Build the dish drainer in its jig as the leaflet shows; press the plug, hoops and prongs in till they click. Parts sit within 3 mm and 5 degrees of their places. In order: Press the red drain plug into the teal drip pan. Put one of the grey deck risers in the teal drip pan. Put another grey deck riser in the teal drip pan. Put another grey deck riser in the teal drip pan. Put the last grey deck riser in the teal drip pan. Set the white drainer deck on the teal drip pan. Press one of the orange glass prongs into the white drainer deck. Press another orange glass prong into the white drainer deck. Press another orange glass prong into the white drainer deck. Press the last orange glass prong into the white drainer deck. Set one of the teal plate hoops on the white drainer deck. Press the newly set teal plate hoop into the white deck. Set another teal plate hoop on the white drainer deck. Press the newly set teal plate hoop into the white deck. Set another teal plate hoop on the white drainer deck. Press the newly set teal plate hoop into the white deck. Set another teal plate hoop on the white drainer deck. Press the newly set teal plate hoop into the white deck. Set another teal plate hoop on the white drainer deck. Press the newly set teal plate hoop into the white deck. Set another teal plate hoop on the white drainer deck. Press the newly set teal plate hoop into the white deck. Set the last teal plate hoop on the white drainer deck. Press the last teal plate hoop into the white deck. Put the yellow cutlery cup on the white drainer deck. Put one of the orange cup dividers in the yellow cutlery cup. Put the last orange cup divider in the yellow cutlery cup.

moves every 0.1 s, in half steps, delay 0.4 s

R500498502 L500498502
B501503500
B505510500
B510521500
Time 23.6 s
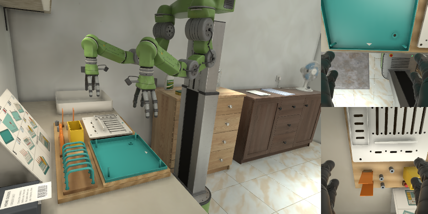C516 R410568538500600500546500411126t518426647i518574647m482574647r482426647e464521590 L488568470500600500454500589126t518574647i518426647m482426647r482574647e536528526

R503500495 L503502495 B515532500
B519542500
B523549501
B526554501
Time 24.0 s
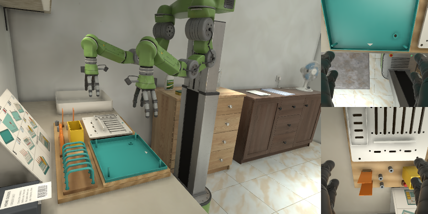C516 R409568535500600499546499411126t518426647i518574647m482574647r482426647e464521586 L488567467500600499454501589126t518574647i518426647m482426647r482574647e536528522

B528558501
B528559500
B527558500
B526555500
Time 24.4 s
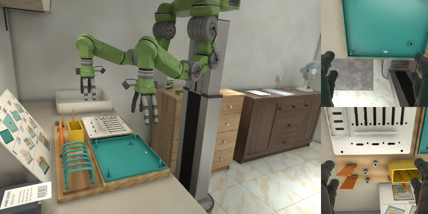C516 R411568511500600500546500411126t518426647i518574647m482574647r482426647e465521564 L489568444500600500454500589126t518574647i518426647m482426647r482574647e537528500

B524550501
B520544501
B516535500
B512525500
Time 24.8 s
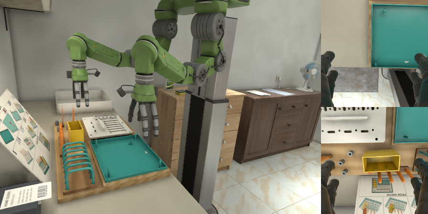C516 R411568488500600500546500411126t518426647i518574647m482574647r482426647e466521544 L490568420500600500454500589126t518574647i518426647m482426647r482574647e538528480

B507514500
hold
hold
hold
